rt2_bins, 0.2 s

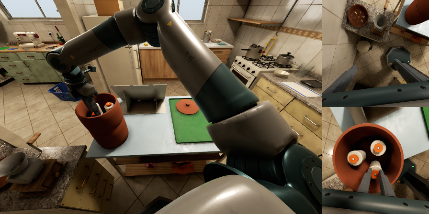R 619 49 296, 0 0 -100, -87 -50 0, 25. L 366 483 500, 0 0 -100, 0 -100 0, 128. Base. Head -31 43. Camera 125 -41 688, 63 -37 -68, -51 -86 0

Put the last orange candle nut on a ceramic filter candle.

0 127 128 128 128 128 85 255 128 128 128 128 128 128 0 128 128 128 128 128
